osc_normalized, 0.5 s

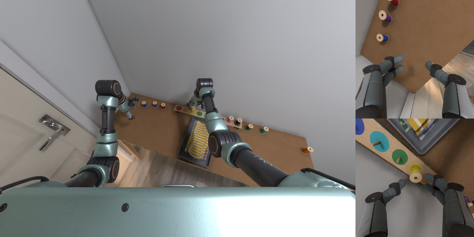R 659 -116 91, 21 9 -97, -42 91 0, 38, tips 0 -28 146, 12 27 147, -12 27 146. L 544 264 172, 22 -6 -97, -95 -25 -20, 44, tips 0 31 146, 12 -30 146, -12 -30 147. Base. Head 0 56. Camera 126 1 732, 56 0 -83, 0 -100 0

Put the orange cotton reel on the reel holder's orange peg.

[-0.271, -0.295, 0.074, 0.014, -0.039, -0.184, 0.39, 0.000, 0.000, 0.000, 0.000, 0.000, 0.000, 0.000, 0.000, 0.000, 0.000, 0.000, 0.000, 0.000, 0.000, 0.000, 0.30, 0.000, 0.000, 0.000, 0.000, 0.000, 0.000, 0.000, 0.000, 0.000, 0.000, 0.000, 0.000, 0.000, 0.000]
